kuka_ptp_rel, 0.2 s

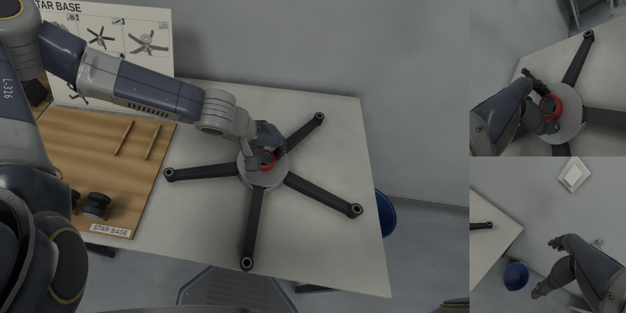R joints 75 86 -45 90 78 -98 8, 463 -428 314, 0 0 -100, 100 0 0, 96, tips 15 -12 123, 21 106 124, 4 106 125, -13 107 122, -28 104 102. L joints 25 100 -116 107 67 -30 40, 420 -16 56, 0 1 -100, -54 84 1, 65, tips 15 -7 124, 24 -86 125, 6 -87 125, -10 -40 66, -22 -39 59. Torso joints 503. Base. Head 9 58. Camera 101 9 570, 52 8 -85, 16 -99 0

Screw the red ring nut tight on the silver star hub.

R: PTP_REL {A1 0.17, A2 -0.37, A3 -0.14, A4 0.23, A5 -0.14, A6 0.17, A7 -0.10}
L: PTP_REL {A1 -1.26, A2 -4.85, A3 3.23, A4 2.80, A5 -13.60, A6 -13.50, A7 21.13}
L: GRIP(64.5)
SET_torso({t1 2.1})
